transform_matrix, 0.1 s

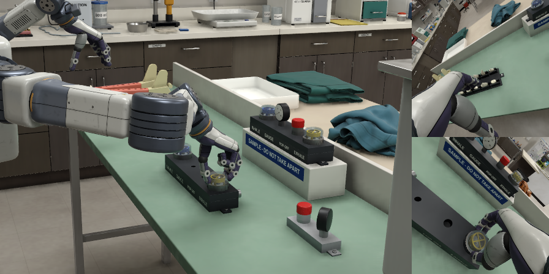R 518 -324 72, 0 0 -100, 98 -19 0, 39, tips 12 19 124, 24 73 125, 6 74 125, -10 40 59, -21 40 53. L 500 229 258, 0 0 -100, -100 0 0, 96, tips 15 12 123, 21 -106 124, 4 -106 125, -13 -107 122, -28 -104 102. Base. Camera -401 -1368 605, 62 73 -30, 77 -64 1
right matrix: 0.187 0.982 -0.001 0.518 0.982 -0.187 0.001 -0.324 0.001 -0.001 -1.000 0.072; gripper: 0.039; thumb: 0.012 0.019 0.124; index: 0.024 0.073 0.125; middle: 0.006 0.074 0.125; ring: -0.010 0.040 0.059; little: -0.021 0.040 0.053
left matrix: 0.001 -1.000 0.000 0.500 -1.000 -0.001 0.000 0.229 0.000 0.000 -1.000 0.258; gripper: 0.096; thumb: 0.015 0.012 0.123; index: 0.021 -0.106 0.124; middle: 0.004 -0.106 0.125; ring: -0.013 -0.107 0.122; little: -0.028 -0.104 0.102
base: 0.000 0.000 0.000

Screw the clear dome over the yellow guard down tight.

right matrix: 0.423 0.906 -0.003 0.519 0.906 -0.423 -0.002 -0.325 -0.003 -0.002 -1.000 0.072; gripper: 0.024; thumb: 0.018 0.048 0.116; index: 0.022 0.059 0.122; middle: 0.006 0.060 0.121; ring: -0.010 0.041 0.057; little: -0.021 0.041 0.051
left matrix: 0.001 -1.000 -0.001 0.500 -1.000 -0.001 0.000 0.229 0.000 0.001 -1.000 0.258
